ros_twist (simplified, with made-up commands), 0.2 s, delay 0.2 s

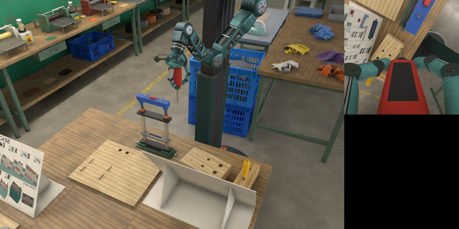R -57 -483 496, 1 1 -100, -11 99 1, 41, tips 0 -29 152, 26 15 152, -24 14 152. Base. Camera 648 -1447 1166, -49 64 -59, 80 60 -2

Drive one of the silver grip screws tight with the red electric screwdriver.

twist: {linear: {x: -0.160, y: -0.015, z: 0.018}, angular: {x: 0.02, y: -0.01, z: -0.32}}
gripper: {position: 0.026}
thumb: {thumb_x: 0.000, thumb_y: 0.000, thumb_z: 0.000}
index: {index_x: 0.000, index_y: 0.000, index_z: 0.000}
middle: {middle_x: 0.000, middle_y: 0.000, middle_z: 0.000}
cmd_vel: {linear: {x: 0.000, y: 0.000}, angular: {z: 0.00}}
